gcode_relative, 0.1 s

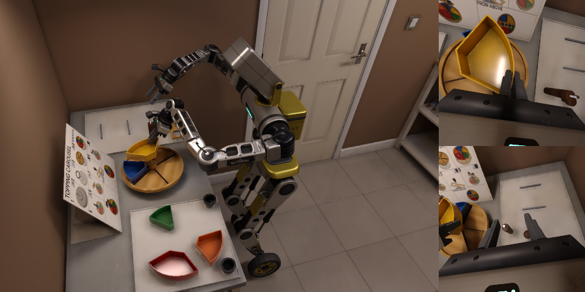R 512 -283 237, 71 9 -70, 13 -99 0, 52. L 546 -70 158, 58 -1 -82, -1 -100 0, 5. Base. Camera 579 1116 1188, -21 -71 -68, -97 26 3

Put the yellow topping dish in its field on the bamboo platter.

T2 G91 G1 X7.0 Y-14.4 Z-6.6 A-0.2 B-0.1 C1.5 S0.3
